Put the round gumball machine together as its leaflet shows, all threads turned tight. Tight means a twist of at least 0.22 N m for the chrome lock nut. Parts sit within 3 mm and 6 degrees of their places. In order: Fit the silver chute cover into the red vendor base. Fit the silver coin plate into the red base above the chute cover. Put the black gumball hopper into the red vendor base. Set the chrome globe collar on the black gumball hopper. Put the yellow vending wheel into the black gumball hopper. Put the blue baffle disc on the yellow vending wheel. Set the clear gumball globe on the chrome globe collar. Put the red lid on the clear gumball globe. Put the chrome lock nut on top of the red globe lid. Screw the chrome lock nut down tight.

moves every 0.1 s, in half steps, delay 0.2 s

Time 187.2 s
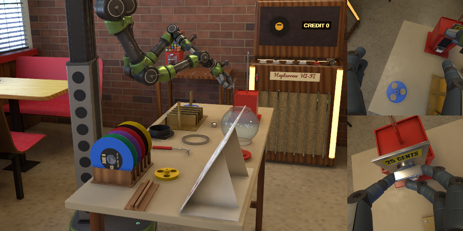C517 R576631820561576479456511411027t500476645i512534646m488506640e463603769 L539599874574567495493500400126t500575645i512427646m488427647e438613861

R504502496499500492500
R504502498
R502502498500500496500
R500506498
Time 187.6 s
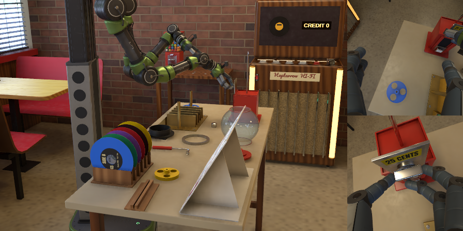C517 R577632820564574478456512411027t500476645i512534646m488506640e462604769 L539599874574567495493500400126t500575645i512427646m488427647e438613861

R498508498
R498510498
R498510498
R500508498
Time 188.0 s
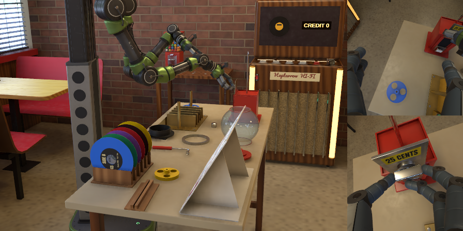C517 R578633820565573478457512411027t500476645i512534646m488506640e462604769 L539599874574567495493500400126t500575645i512427646m488427647e438613861

L498498498
hold
hold
hold
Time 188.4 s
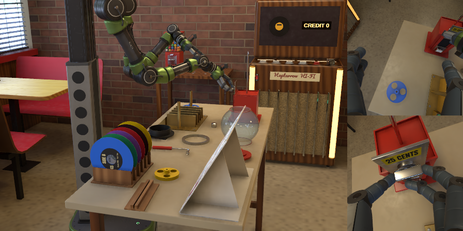C517 R578634820565573478457512411026t500477644i512534646m488506640e462604769 L539599874574567495493500400126t500575645i512427646m488427647e438613861

hold
R498512498500500496500
R498528498500500494500
R498552498
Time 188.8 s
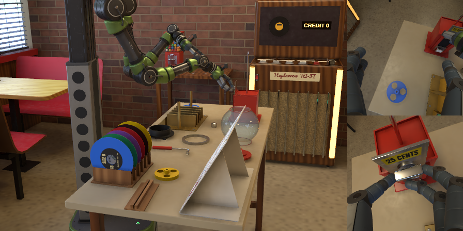C517 R578634820565573478457512411026t500477644i512534646m488506640e462604769 L539599874574567495493500400126t500575645i512427646m488427647e438613861

R498566498
R498572498
R498578496t500517494i500465489
R500562498
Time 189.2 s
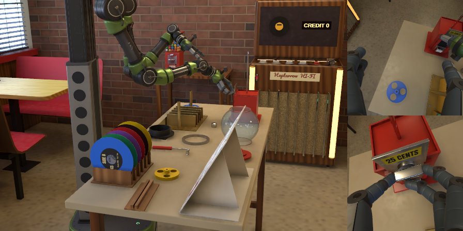C517 R578640820567571478457513411026t500478644i512535646m488506640e461604768 L539599874574567495493500400126t500575645i512427646m488427647e438613861

R498540498
R498522498
hold
hold
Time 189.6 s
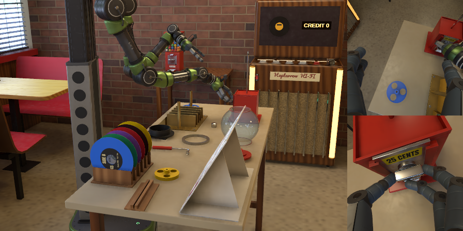C517 R578651820567571478457513411026t500477644i512535646m488506640e461604769 L539599874574567495493500400126t500575645i512427646m488427647e438613861

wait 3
Rt500514496i500473493
Rt500505499i500491499
Rt500499500i500501500m500501500
Rt500498500i500502500m500502500
Rt500497500i500503500m500504501
Rt500496500i500503500m500505501
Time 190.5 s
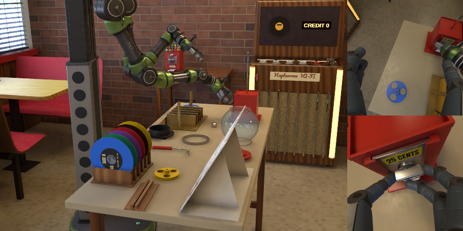C517 R578652820567571478457513411029t500476644i512537647m488506640e461604769 L539599874574567495493500400126t500575645i512427646m488427647e438613861

Rt500485501i500511500m500523505
Rt500482501i500508500m500525505
Rt500481501i500504500m500523504
Rt500484501i500497500
